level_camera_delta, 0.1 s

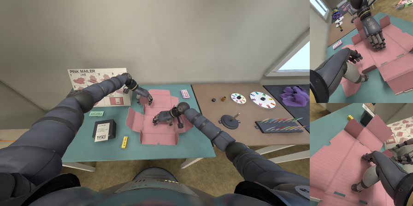R 57 684 341, -2 100 1, -100 -2 7, 96, tips 16 -8 122, 21 106 124, 4 109 125, -12 107 121, -27 103 103. L -81 609 474, -1 98 -18, -100 0 3, 58, tips 15 -13 125, 20 -87 126, 4 -86 126, -12 -85 122, -27 -80 109. Base. Head 2 52. Camera 1499, 0 79 62, 100 0 0

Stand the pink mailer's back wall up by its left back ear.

R502511498498499498500t500500501i500500500m500501501r500500500l500502500 L500518498500500500487t500498500i501510500m500511500r500506500l500503500 B500500500 E499500
